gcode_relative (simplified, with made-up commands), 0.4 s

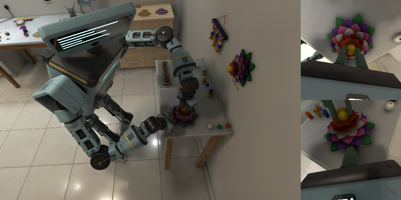R 533 -15 25, 43 65 -62, 84 -55 0, 0. L 580 57 81, -1 1 -100, 85 -52 -1, 26. Base. Camera 606 -534 881, -24 58 -78, 94 33 -5

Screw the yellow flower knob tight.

T2 G91 G1 X0.7 Y-0.1 Z0.1 A-0.6 B0.3 C-47.9 S18.1
